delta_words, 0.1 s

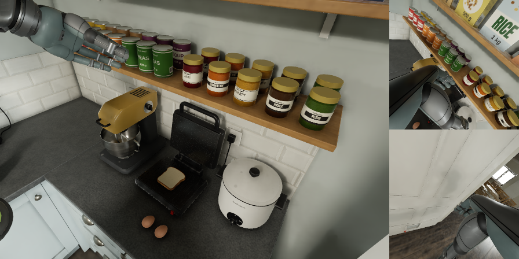R 325 339 -436, 0 100 0, 98 -1 19, 114, tips 18 -13 147, 25 124 148, 5 125 149, -15 125 145, -33 123 122. L -161 152 482, 87 48 13, 29 -28 -91, 94, tips 18 0 148, 25 -112 149, 5 -112 149, -15 -113 145, -33 -114 127. Camera 865, 3 60 80, 100 -5 0

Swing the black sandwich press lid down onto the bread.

R right 1 L right 70 down 15 near 9 tipnear 21 cw 1 tipright 8 close 18t500490500i500510500m500511500r500511500l500506502
